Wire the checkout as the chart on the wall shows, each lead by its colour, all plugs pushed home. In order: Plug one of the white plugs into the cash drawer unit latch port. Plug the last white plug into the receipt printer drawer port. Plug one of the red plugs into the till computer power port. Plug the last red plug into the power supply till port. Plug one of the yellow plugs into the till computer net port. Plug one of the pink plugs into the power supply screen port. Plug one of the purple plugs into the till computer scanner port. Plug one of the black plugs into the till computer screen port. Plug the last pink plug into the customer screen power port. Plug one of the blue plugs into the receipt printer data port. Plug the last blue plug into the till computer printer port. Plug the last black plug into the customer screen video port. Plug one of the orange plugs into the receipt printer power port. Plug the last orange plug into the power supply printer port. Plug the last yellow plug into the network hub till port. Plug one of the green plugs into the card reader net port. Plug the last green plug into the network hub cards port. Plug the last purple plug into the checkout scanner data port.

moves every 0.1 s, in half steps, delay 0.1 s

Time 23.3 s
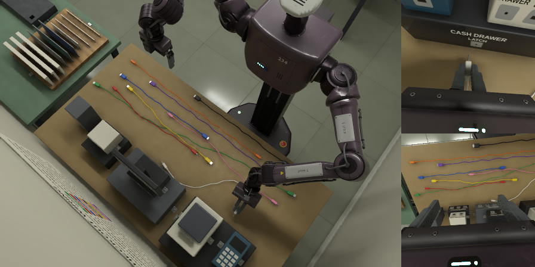C570 R460763420500600500576500435110e498692487 L532864290461577449421501562011e620761311

L492524494
hold
hold
hold
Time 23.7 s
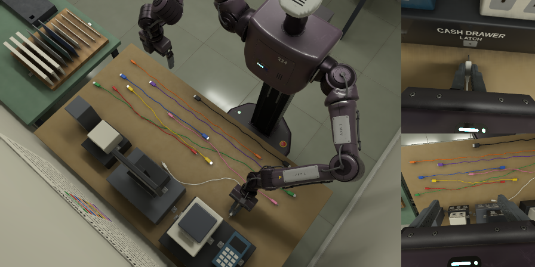C570 R460763419500600500576500435110e498691487 L529869289458577451424500565011e618765312

hold
hold
L500500500
L500500497
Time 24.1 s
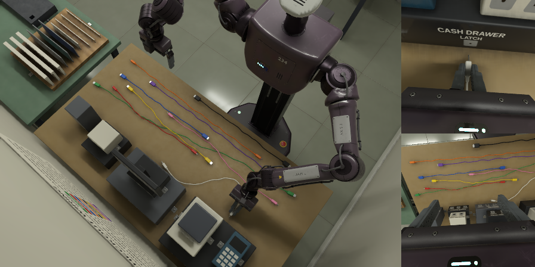C570 R460763420500600500576500435110e498691487 L530869289458577451424500565011e618765312

hold
hold
hold
L500498500
L496498498
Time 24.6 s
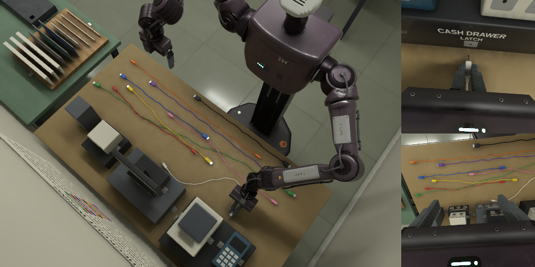C570 R460763420500600500576500435110e498691487 L530869288458577451424500565011e618765312

L493498498
L493498495
L495496494
L495498494
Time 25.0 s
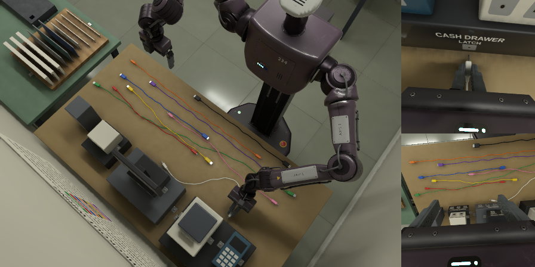C570 R460763420500600500576500435110e498691487 L528869287458577451424500565011e617765312

L495498494
L495498494
L495498494
L495498494
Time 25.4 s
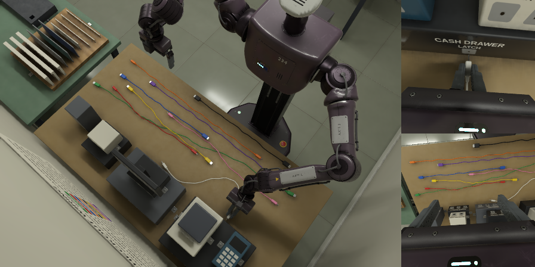C570 R460763420500600500576500435110e498691487 L526869285458577451424500565011e615765312

L495498494
L495498494
L496498493
L495498494
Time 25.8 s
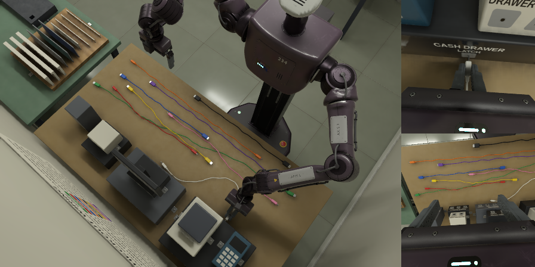C570 R460763420500600500576500435110e498691487 L525869284458577451424500565011e614766312

L493496492
L492496491
L489498488
L489498488
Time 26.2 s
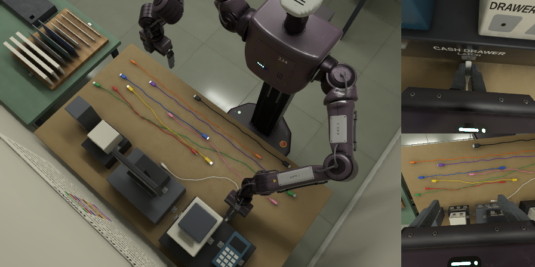C570 R460763420500600500576500435110e498691487 L524869283459577452424500565011e613766312

L489496488
L487498485
L484498482
L484498482
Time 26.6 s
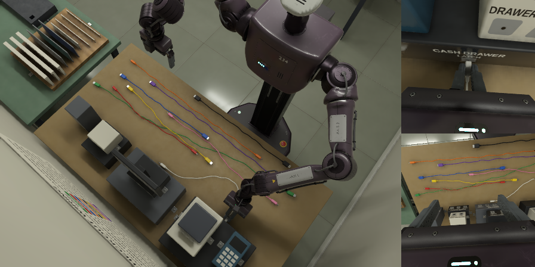C570 R460763420500600500576500435110e497691486 L523869282459577452424501565011e612766312

L484496482
L482496479
L499500498500500500500
L499498498498500501500
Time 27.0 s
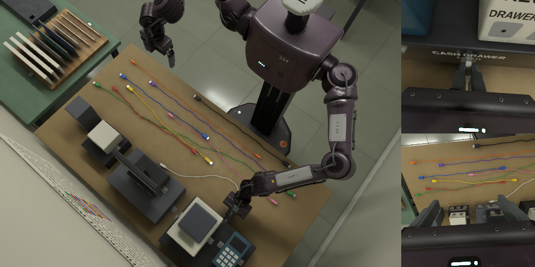C570 R460763420500600500576500435110e497691486 L523869282459578452425501566011e611767313

hold
L497498500500500503500
hold
hold
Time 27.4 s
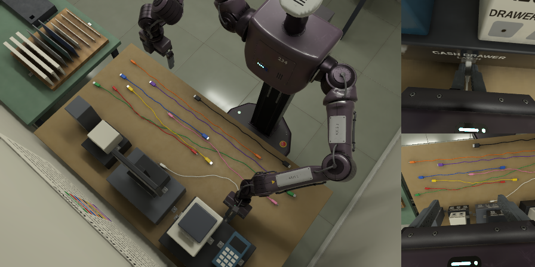C570 R460763420500600500576500435110e497691486 L523869282459578452424501565011e612766312

L501498502500500500500
hold
hold
hold
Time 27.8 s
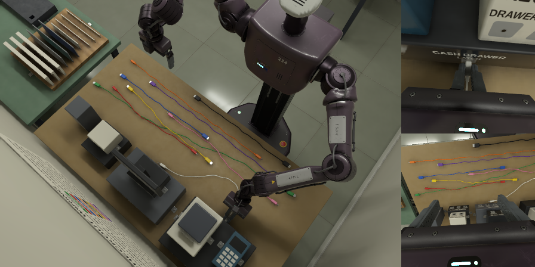C570 R460763419500600500576500435110e498691487 L523869282459578452424501565011e612766312

L501498502500500500512
hold
hold
hold
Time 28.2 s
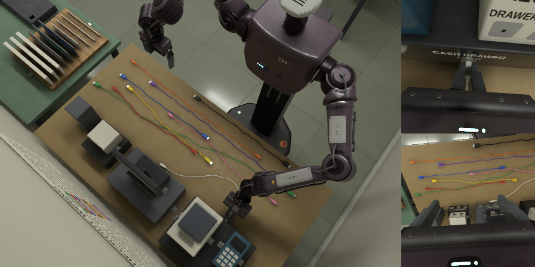C570 R460763420500600500576500435110e498691487 L523869282459578452424501565011e612766312

hold
hold
hold
L511482512498500501500
L524456527497500503500
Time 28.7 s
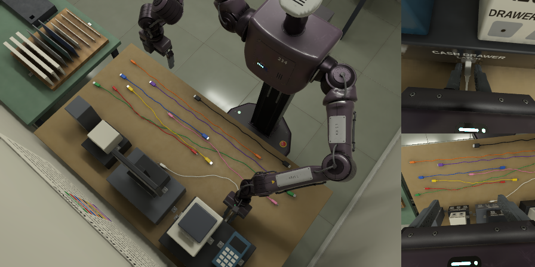C570 R460763420500600500576500435110e498691487 L523869282459578452424501565023e612766312

L528438553
L522432579
L496444599
L467464608500500500503e452502500
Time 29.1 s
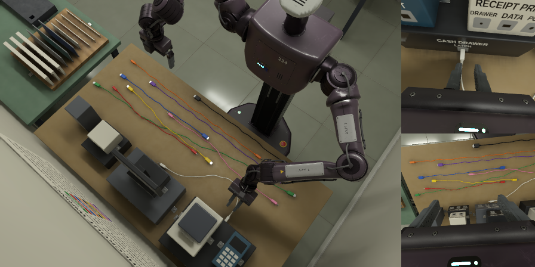C570 R460763420500600500576500435110e498691487 L528855295458576451424501565023e621761311

L450480613
L444484613500500500500
L446484614
L446482611
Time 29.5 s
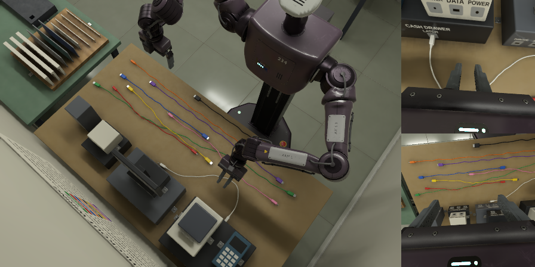C570 R459763419501600500576500435110e498691487 L516851320458576451425500566026e608764313

L434490598
L417502581498500501500
L400516556e401518557
L389526531e410506561
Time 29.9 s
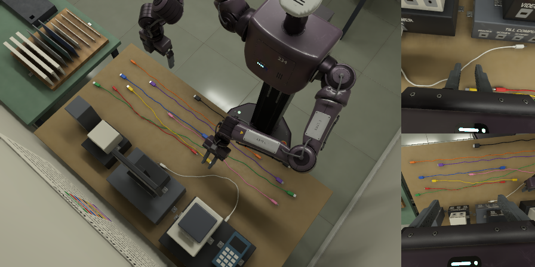C570 R460763420500600500576500435110e498691487 L499850340457576451425500566026e585774322

L385530518e419504566
L388530515
L409524511
L437514507
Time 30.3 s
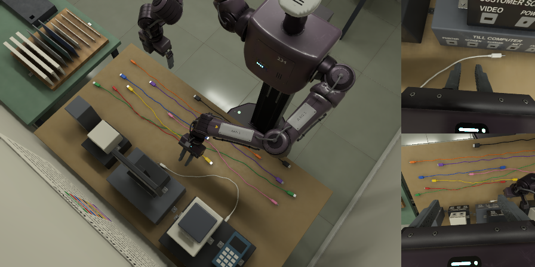C570 R459763420500600500576500435110e498691487 L473857344458576451424501565026e566776337

L467506502
hold
L503498497
hold
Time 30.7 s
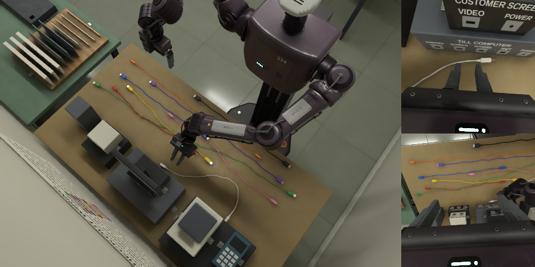C570 R460763420500600500576500435110e498691487 L467859345458576451424500565026e560777345

hold
hold
hold
L503498500e513526497
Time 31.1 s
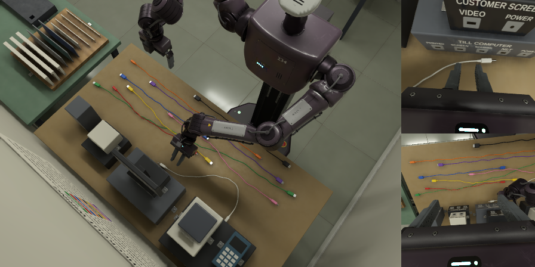C570 R459763420500600500576500435110e498691487 L467859345457576451425500566026e560777345

L503498500e527548495
Le530552498
Le528548502
Le528548505
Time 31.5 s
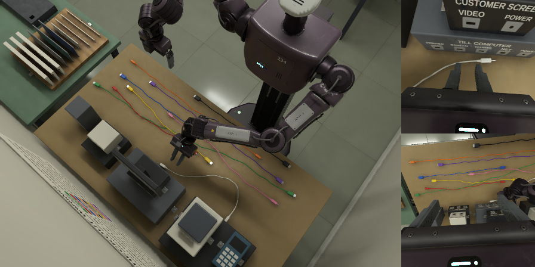C570 R460763420500600500576500435110e498691487 L467859345457576451425500566026e565785344

Le528544507
Le525540510
Le525536513
L502502499e519532515
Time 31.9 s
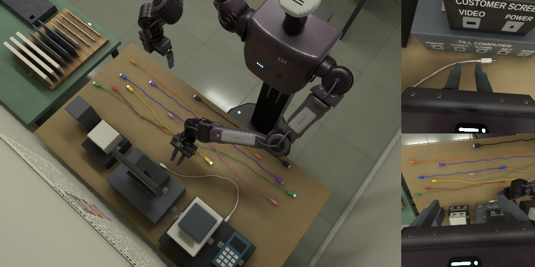C570 R459763420501600500576500435110e498691487 L466859345458576451424500566026e571795345

L484518485e494512521
L464538471501500502500
L458552465
L465554469
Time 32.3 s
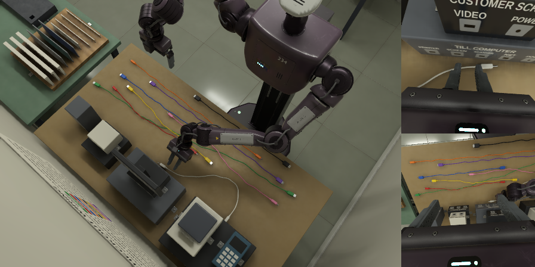C570 R460763420500600500576500435110e498691487 L461865340458576451424500565026e571798350

L481534482
L496508495
hold
L504496502500500500500
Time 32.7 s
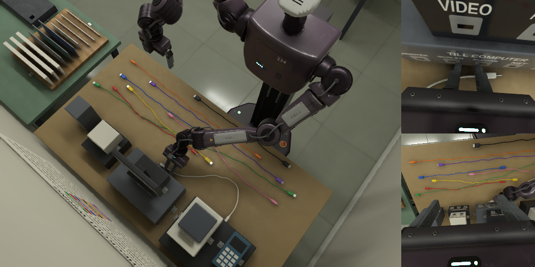C570 R459763420500600500576500435110e498691487 L457872337458576451424500565026e564796356

hold
hold
hold
hold
